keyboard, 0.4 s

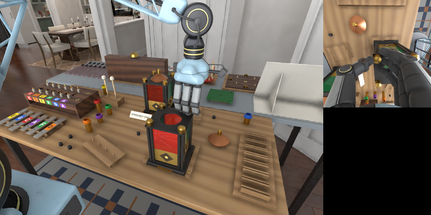R 89 326 526, -1 100 0, -46 -1 -89, 20, tips 0 -22 176, 30 15 177, 0 21 179, -30 14 176. Base. Camera 541, -2 53 85, 100 4 0

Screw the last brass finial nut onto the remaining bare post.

> r1 q23 z3 thumb 0 -5 1 index 0 1 0 middle 0 7 2 ring 0 1 0
